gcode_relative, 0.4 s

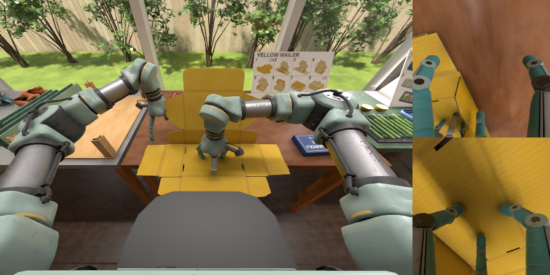R 412 -25 763, 0 1 -100, -50 87 1, 69, tips 0 -42 147, 37 22 147, -37 21 147. L 565 174 801, -3 -13 -99, 96 29 -7, 142, tips 0 82 146, 71 -41 147, -69 -42 147. Base. Head 0 46. Camera 104 0 1219, 69 0 -72, 0 -100 0

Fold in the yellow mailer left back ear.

T1 G91 G1 X0.1 Y0.3 Z-0.1 A0.0 B0.0 C0.0 S79.2
T2 G91 G1 X1.8 Y41.9 Z-11.5 A-0.1 B0.2 C6.6 S142.1
